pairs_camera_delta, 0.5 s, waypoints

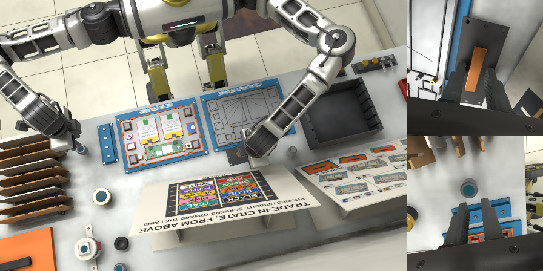R -366 14 948, 2 29 96, -24 -93 29, 18. L 138 50 1007, -2 17 98, 26 95 -16, 27. Base. Camera 989, -2 -29 -96

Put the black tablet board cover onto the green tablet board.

R: position x=+0 y=+0 z=+0 rotation rx=-0.1 ry=+0.1 rz=+0.0 | L: position x=-1 y=+1 z=+4 grip=-18 | base forward=+0 left=+0 turn_left=+0.0
